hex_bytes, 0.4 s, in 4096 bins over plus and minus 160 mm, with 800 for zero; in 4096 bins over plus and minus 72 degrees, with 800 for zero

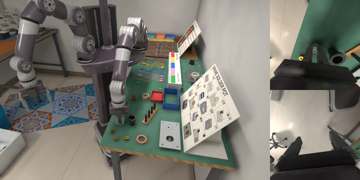R -479 542 628, 0 100 0, 87 0 50, 94. L -80 660 626, 0 100 0, 99 0 10, 20. Base. Camera 1482, 0 58 81, 100 0 0

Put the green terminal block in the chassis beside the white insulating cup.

8008008008008008000007FE7FD800804802800D5E800800800
